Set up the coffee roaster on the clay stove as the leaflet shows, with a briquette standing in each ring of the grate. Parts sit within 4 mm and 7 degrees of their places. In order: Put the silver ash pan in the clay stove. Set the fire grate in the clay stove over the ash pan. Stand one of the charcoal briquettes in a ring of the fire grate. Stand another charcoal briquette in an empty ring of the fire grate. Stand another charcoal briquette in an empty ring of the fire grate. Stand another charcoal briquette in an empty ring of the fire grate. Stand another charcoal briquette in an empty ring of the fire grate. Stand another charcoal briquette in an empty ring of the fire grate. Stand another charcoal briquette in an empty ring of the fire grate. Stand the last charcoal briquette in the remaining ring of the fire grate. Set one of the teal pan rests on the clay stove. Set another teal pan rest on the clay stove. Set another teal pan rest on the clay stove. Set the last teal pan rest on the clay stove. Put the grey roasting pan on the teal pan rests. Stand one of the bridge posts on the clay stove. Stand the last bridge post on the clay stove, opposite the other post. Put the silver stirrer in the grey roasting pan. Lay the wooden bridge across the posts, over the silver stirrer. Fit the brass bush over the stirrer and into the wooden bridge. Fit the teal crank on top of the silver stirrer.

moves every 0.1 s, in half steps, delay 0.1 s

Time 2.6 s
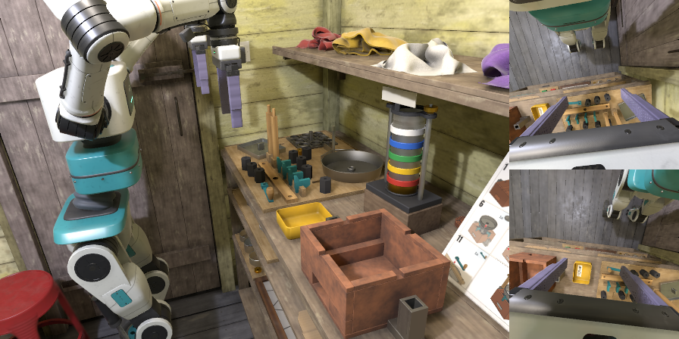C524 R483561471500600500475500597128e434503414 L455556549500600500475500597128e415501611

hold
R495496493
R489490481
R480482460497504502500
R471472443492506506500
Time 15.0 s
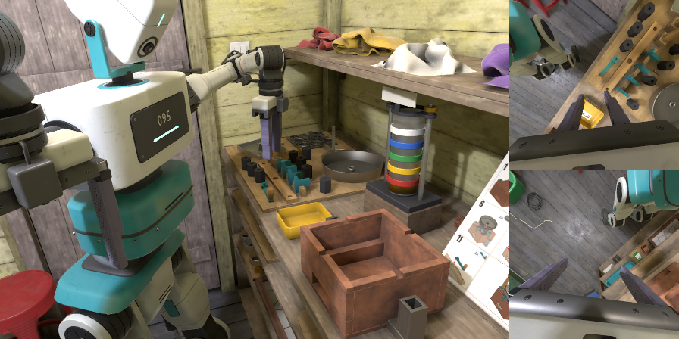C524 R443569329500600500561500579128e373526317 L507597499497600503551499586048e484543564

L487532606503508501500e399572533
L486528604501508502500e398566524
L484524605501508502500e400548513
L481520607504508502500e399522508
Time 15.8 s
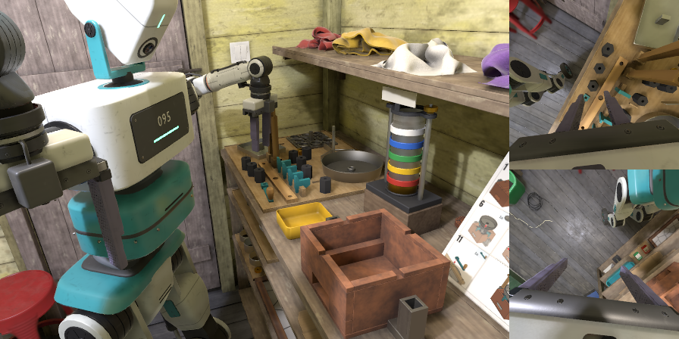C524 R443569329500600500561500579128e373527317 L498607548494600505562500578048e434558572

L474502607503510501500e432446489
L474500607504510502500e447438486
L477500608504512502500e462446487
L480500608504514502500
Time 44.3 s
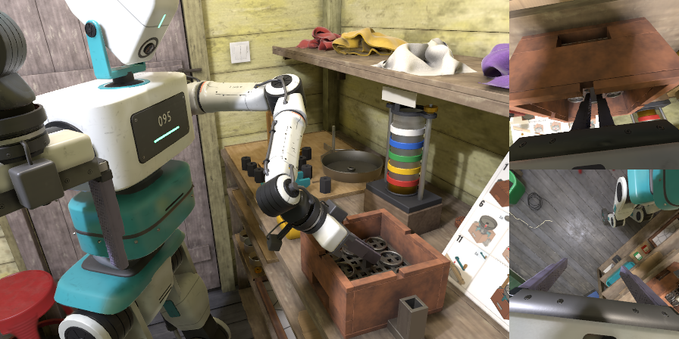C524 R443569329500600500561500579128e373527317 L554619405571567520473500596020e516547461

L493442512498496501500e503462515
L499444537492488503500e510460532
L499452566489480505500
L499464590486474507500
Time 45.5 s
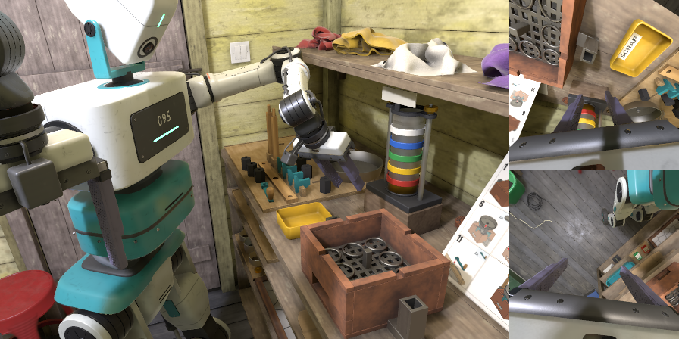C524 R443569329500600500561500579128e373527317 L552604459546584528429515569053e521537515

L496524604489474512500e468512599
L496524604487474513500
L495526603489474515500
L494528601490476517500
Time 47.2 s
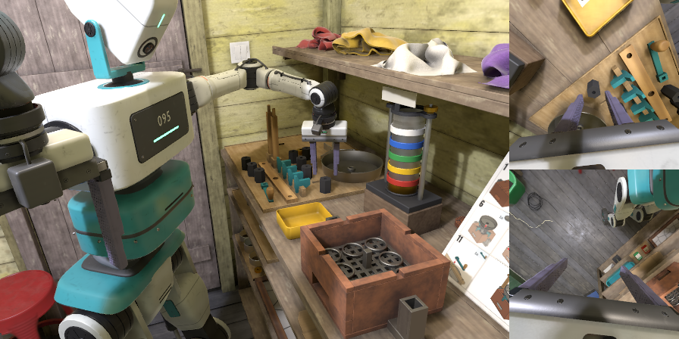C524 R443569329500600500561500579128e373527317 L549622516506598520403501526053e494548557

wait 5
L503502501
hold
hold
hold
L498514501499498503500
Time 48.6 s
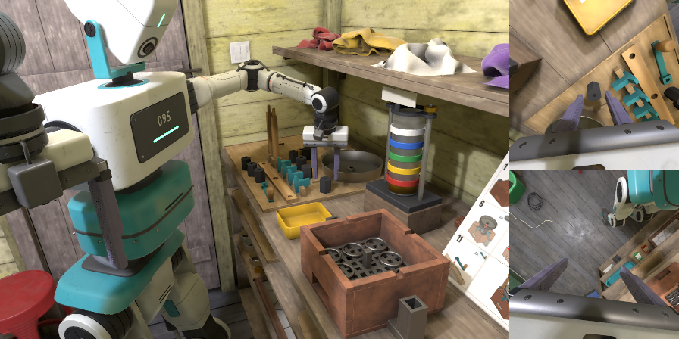C524 R443569329500600500561500579128e373527317 L549627516504598520403499525053e495549556

L500516500
L500508500
L500506500
hold
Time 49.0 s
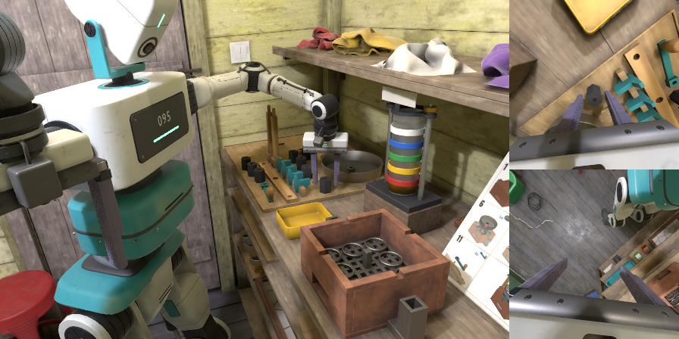C524 R443569329500600500561500579128e373527317 L549632516505598520403499525053e496550556

hold
L500498500500500500469
hold
hold
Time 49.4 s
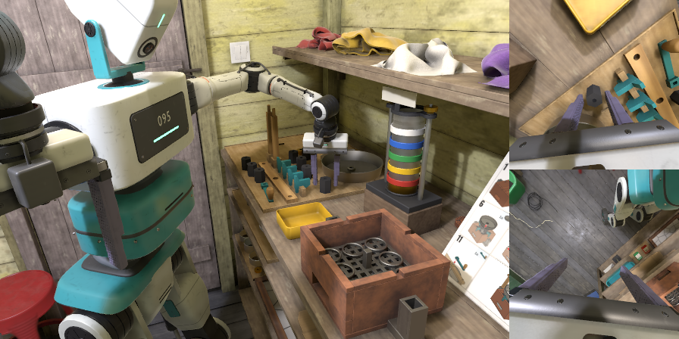C524 R443569329500600500561500579128e373527317 L549632516505598520403499525053e496550556

hold
hold
hold
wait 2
L500486500
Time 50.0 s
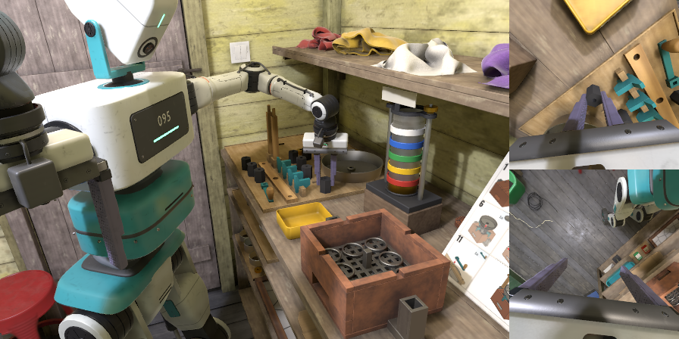C524 R443569329500600500561500579128e373527317 L549632516505598520403499525033e496550556

L501472497
L499460481
L497454463
L496448437e530476473
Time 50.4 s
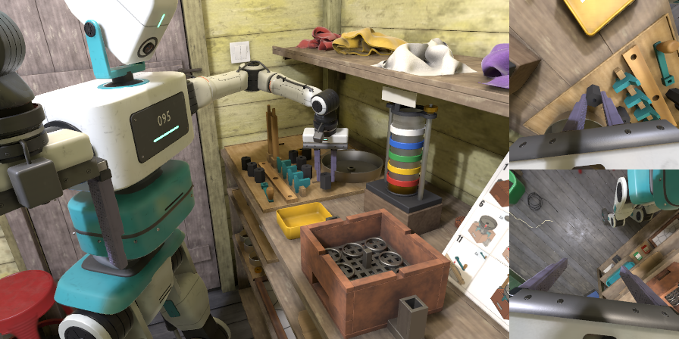C524 R443569329500600500561500579128e373527317 L549625514505598520403500525033e497549555

L495448419
L496448406503500501500
L498452402
L501456398
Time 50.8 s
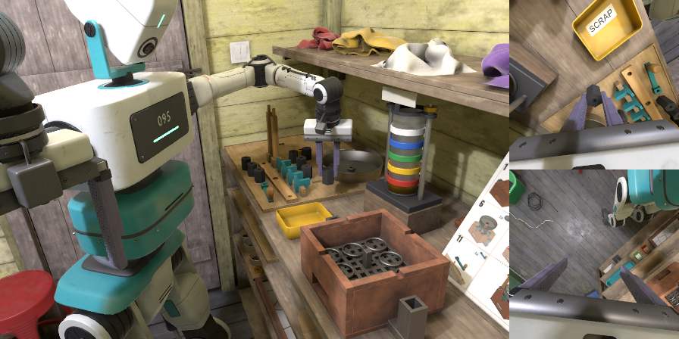C524 R443569329500600500561500579128e373527317 L548614496505598521403499525033e508543543

L502460397
L501462395e543472417
L503464394
L504468393
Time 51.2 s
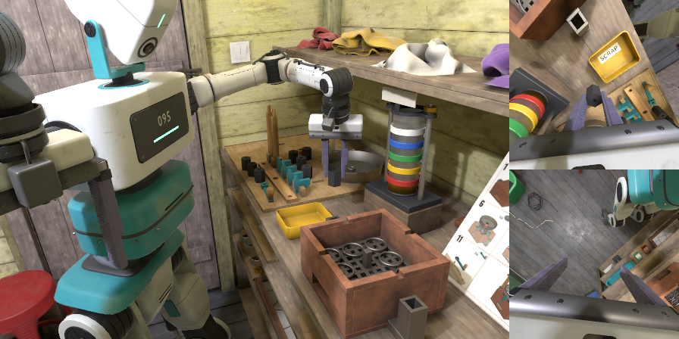C524 R443569329500600500561500579128e373527317 L549606476504598521403499525033e515539530

L504472393499500498500
L504474393
L504476393
L503482391e505486397
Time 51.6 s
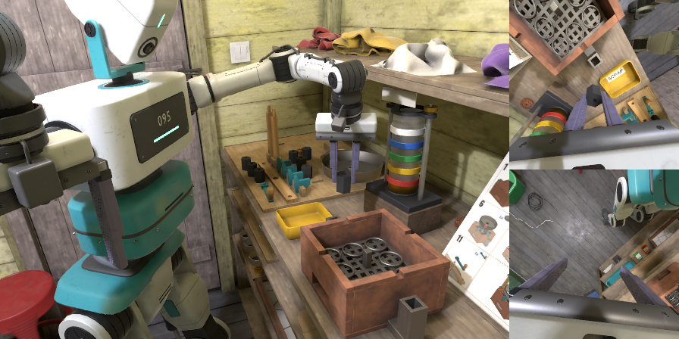C524 R443569329500600500561500579128e373527317 L550600452505598521403499525033e522536509

L502488390498500497500
L502500392
L496514401
L490536429497502499500
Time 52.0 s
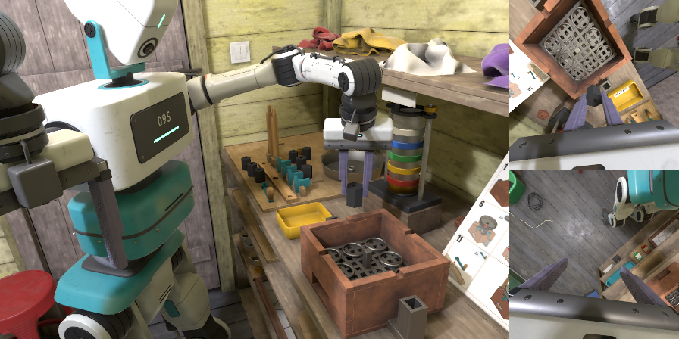C524 R443569329500600500561500579128e373527317 L550598426505598521403500524033e521535480

L485552460
L488550486
L494538499e503514505
L497522502e502504503
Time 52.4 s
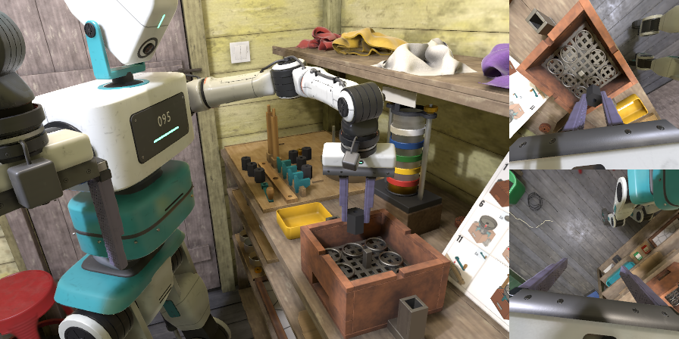C524 R443569329500600500561500579128e373527317 L547606418506598520403500525033e521540476

L498512501
hold
hold
hold
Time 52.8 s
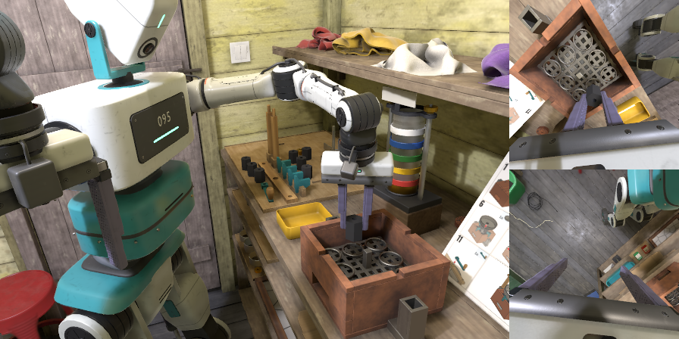C524 R443569329500600500561500579128e373527317 L547610418506598520403500525033e521541477

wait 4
L501508502
L501516502501500502500
L501524502
L500528500
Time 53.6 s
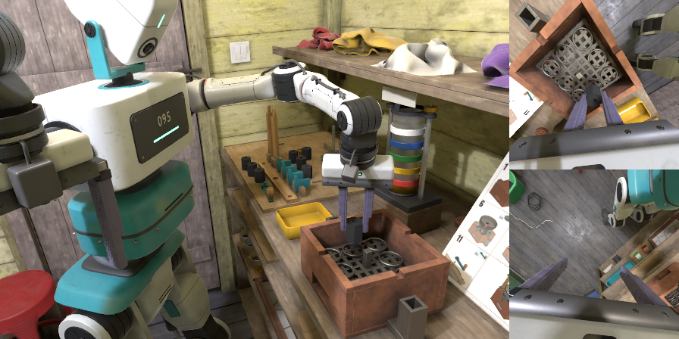C524 R443569329500600500561500579128e373527317 L547613419505598520403499525033e521543476

L500528500
L500526500
L500520500
L500514500
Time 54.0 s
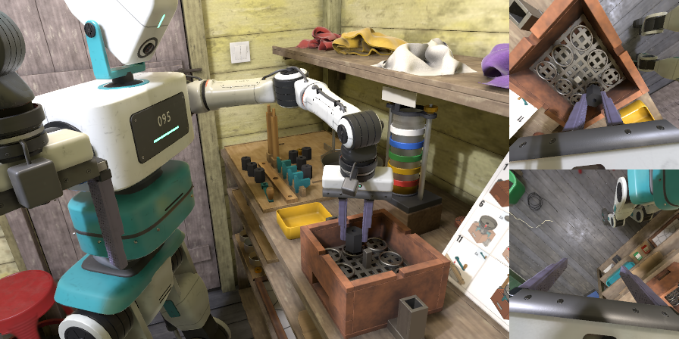C524 R443569329500600500561500579128e373527317 L547618419505598520403499525033e521545476

L500510500
L500508500
hold
hold
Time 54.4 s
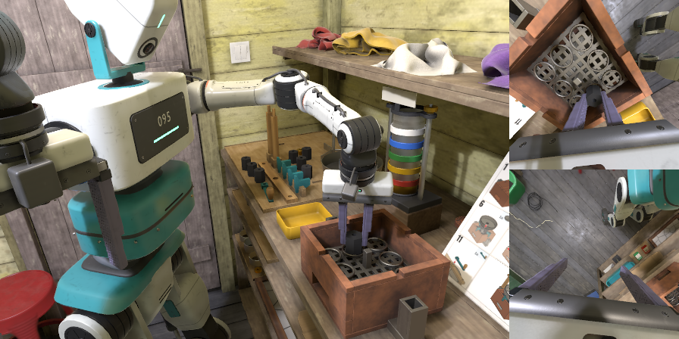C524 R443569329500600500561500579128e373527317 L547620419505598520403500525033e522546476

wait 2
L500500500500500500510
L500498500500500500506
L500484500
L500466500500500500520
L500448500
L501438504500502500500e497464507
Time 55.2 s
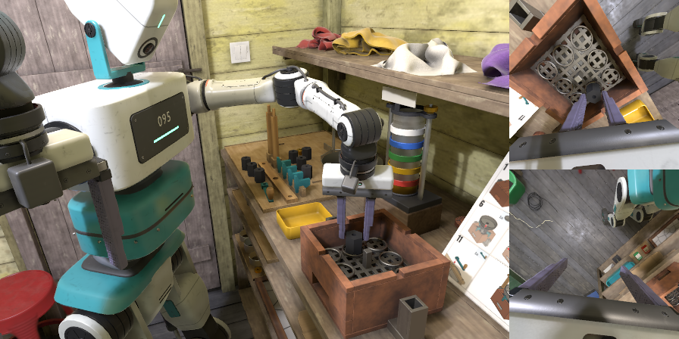C524 R443569329500600500561500579128e373527317 L547615419505598520403500525039e521545476

L500442529500510500500e503460532
L498454557500518500500
L500468585500526500500
L503480600497530499500
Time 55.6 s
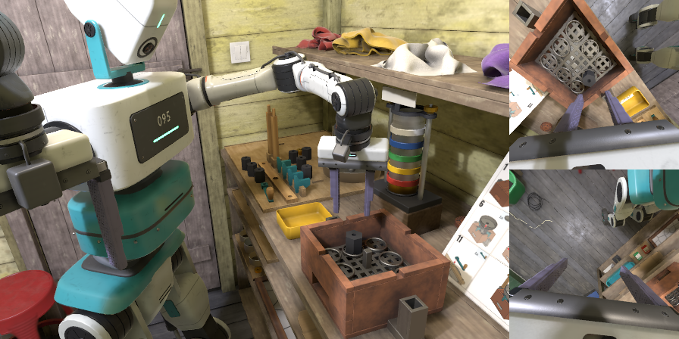C524 R443569329500600500561500579128e373527317 L547603430508598519407500537053e523536490

L503494607497532499500
L501506608500532500500
L499514609502530499500e478504614
L498518608502530499500
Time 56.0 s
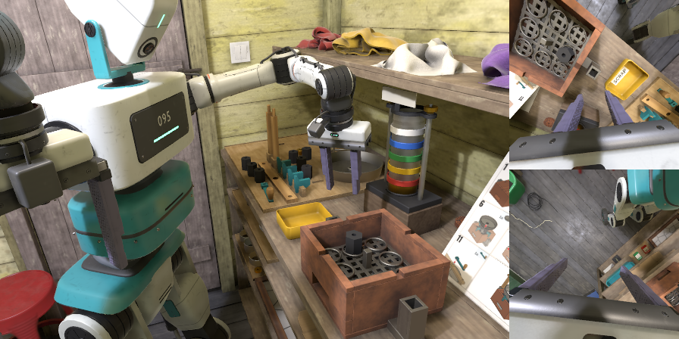C524 R443569329500600500561500579128e373527317 L547603450513598515417502556053e522537510

L497518609500530500500
L494522608500528500500
L494522608502526499500
L493522607503526501500
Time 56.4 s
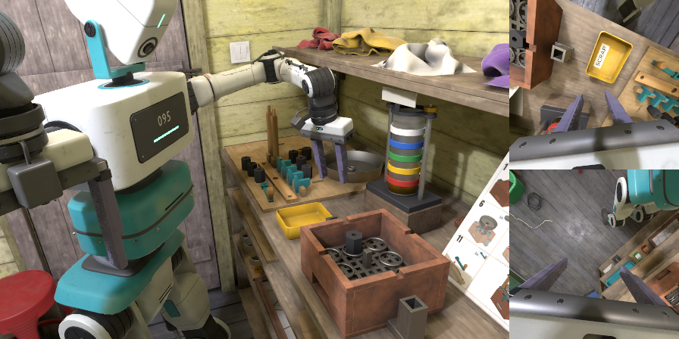C524 R443569329500600500561500579128e373527317 L546607474517598511432504573053e513540535

L492522605503526501500
L490522606503526501500
L488520607503526501500
L488520607503526501500
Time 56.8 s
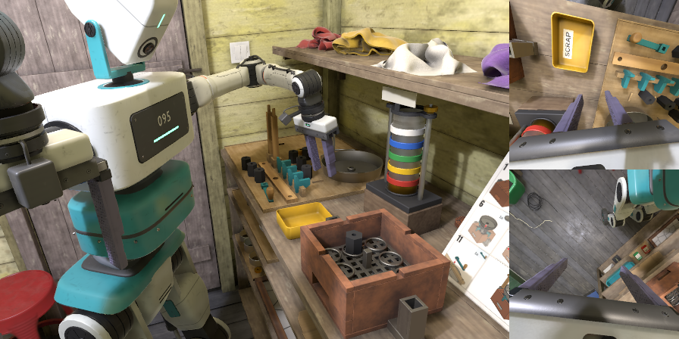C524 R443569329500600500561500579128e373527317 L544612500520598508450503586053e492547559

L488520607503526501500
L487522606503526501500
L486522607503526501500
L486522604503524501500
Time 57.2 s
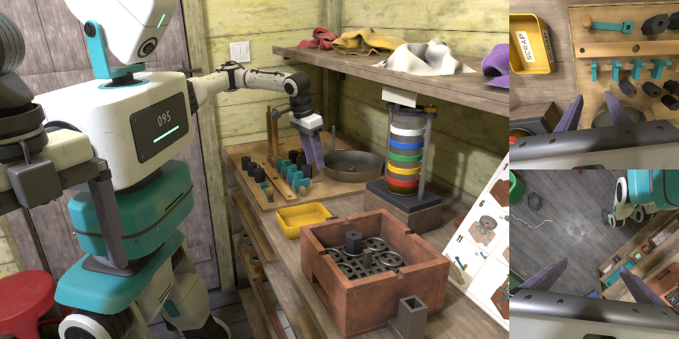C524 R443569329500600500561500579128e373527317 L542617520521598506466502594053e476551568

L487520591503522501500e429516517
Re498494504 L489518576501518502500e444516509
L493514553501512502500e463514506
L495512535503508501500e482504502
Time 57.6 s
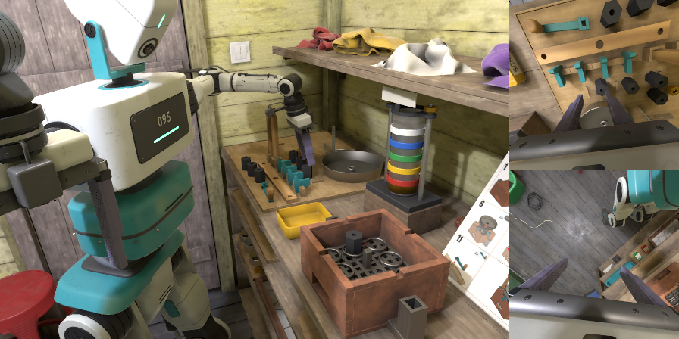C524 R443569329500600500561500579128e373527317 L539621539521598503480501598053e460554572

L496510519503506501500
L500506510
hold
L500500500
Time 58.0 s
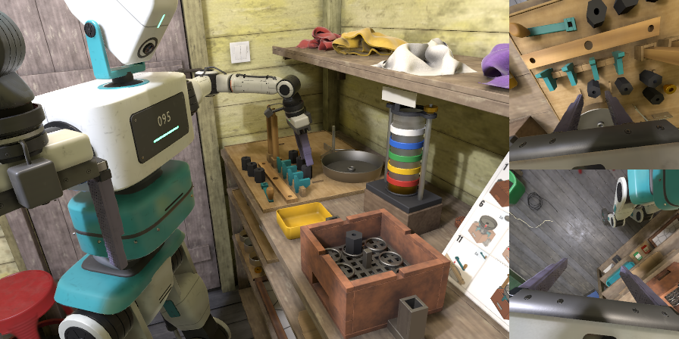C524 R443569329500600500561500579128e373526317 L538623543521598504483500599053e457554573

hold
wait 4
L500514500
L501528502
L501536502
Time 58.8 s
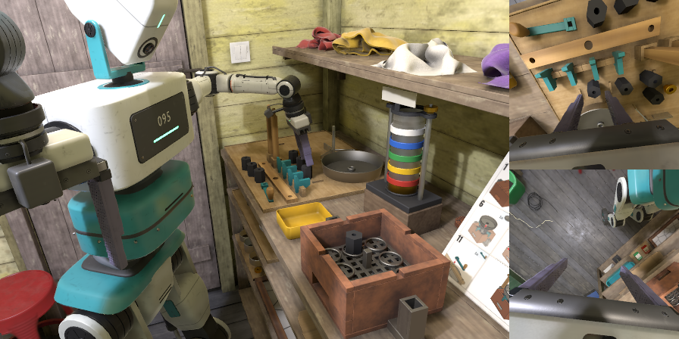C524 R443569329500600500561500579128e373526317 L538624543521598504483500599053e457554573

L500534500
L500526500
L500516500
L500510500
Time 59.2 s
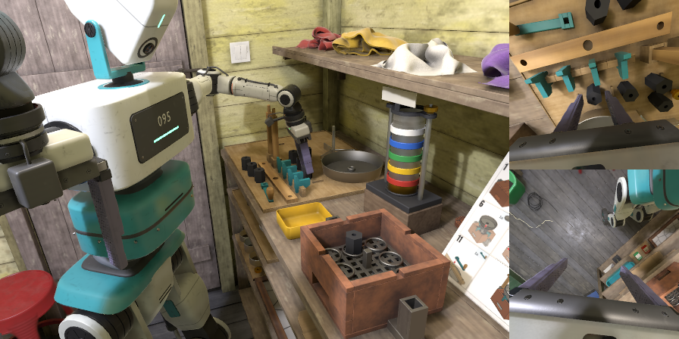C524 R443569329500600500561500579128e373526317 L539631543521598504483500599053e458554573

hold
L500502500
L500500500500498500469
hold
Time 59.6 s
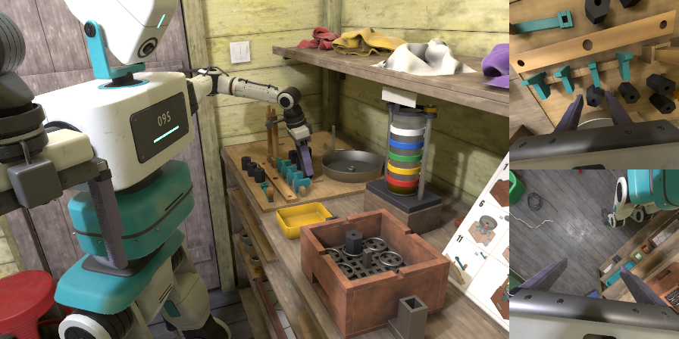C524 R443569329500600500561500579128e373526317 L538632543521598504483500599053e458554573

hold
hold
hold
hold
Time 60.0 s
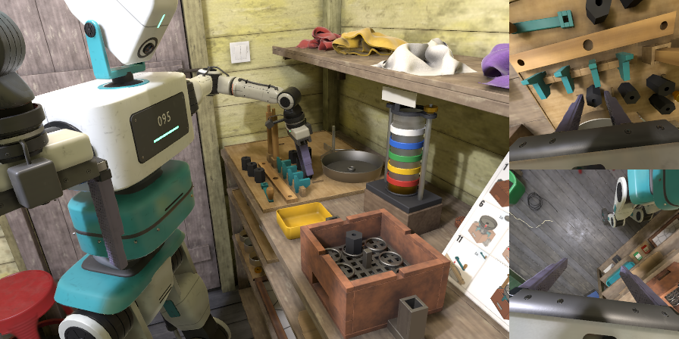C524 R443569329500600500561500579128e373526317 L538632543520598504482500598033e458554573

hold
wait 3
L500486500
L501472497
L508462483
